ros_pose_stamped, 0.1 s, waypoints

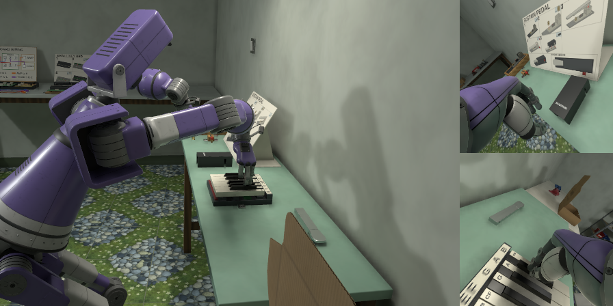R 553 -72 894, 0 0 -100, -31 -95 0, 0, tips 15 41 124, 23 48 125, 6 50 124, -10 40 62. L 497 304 974, 1 0 -100, -70 -72 -1, 27, tips 15 -26 125, 23 -67 125, 6 -68 125, -10 -40 66. Base. Camera -112 -1142 1415, 46 83 -32, 88 -47 5
right_pose: {position: {x: 0.5535, y: -0.0724, z: 0.8939}, orientation: {x: 0.988, y: -0.156, z: 0.000, w: 0.001}}
right_gripper: {position: 0.0000}
right_thumb: {thumb_x: 0.0146, thumb_y: 0.0410, thumb_z: 0.1245}
right_index: {index_x: 0.0232, index_y: 0.0484, index_z: 0.1251}
right_middle: {middle_x: 0.0062, middle_y: 0.0502, middle_z: 0.1244}
right_ring: {ring_x: -0.0099, ring_y: 0.0402, ring_z: 0.0623}
left_pose: {position: {x: 0.4971, y: 0.3044, z: 0.9738}, orientation: {x: -0.927, y: 0.376, z: -0.002, w: 0.003}}
left_gripper: {position: 0.0272}
left_thumb: {thumb_x: 0.0149, thumb_y: -0.0255, thumb_z: 0.1246}
left_index: {index_x: 0.0235, index_y: -0.0675, index_z: 0.1250}
left_middle: {middle_x: 0.0060, middle_y: -0.0680, middle_z: 0.1252}
left_ring: {ring_x: -0.0097, ring_y: -0.0400, ring_z: 0.0657}
base: {forward: 0.0000, left: 0.0000, turn_left: 0.000}

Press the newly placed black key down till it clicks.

right_pose: {position: {x: 0.5532, y: -0.0722, z: 0.8792}, orientation: {x: 0.988, y: -0.156, z: -0.003, w: 0.001}}
right_thumb: {thumb_x: 0.0158, thumb_y: 0.0453, thumb_z: 0.1235}
right_index: {index_x: 0.0233, index_y: 0.0482, index_z: 0.1250}
right_middle: {middle_x: 0.0061, middle_y: 0.0500, middle_z: 0.1243}
right_ring: {ring_x: -0.0099, ring_y: 0.0412, ring_z: 0.0607}
left_pose: {position: {x: 0.4970, y: 0.3041, z: 0.9735}, orientation: {x: -0.927, y: 0.376, z: -0.002, w: 0.002}}
left_index: {index_x: 0.0239, index_y: -0.0671, index_z: 0.1259}
left_middle: {middle_x: 0.0060, middle_y: -0.0683, middle_z: 0.1258}
left_ring: {ring_x: -0.0098, ring_y: -0.0401, ring_z: 0.0656}
base: {forward: 0.0000, left: -0.0001, turn_left: 0.000}
